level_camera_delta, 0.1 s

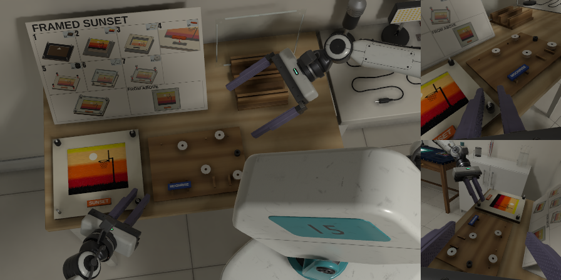R 80 1152 558, -81 44 -38, -42 0 91, 128. L -178 1276 376, 36 55 75, 90 0 -43, 24. Base. Camera 2131, 0 92 38, 100 0 0

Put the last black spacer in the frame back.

R500500500 L530485516500504500500 B500500500
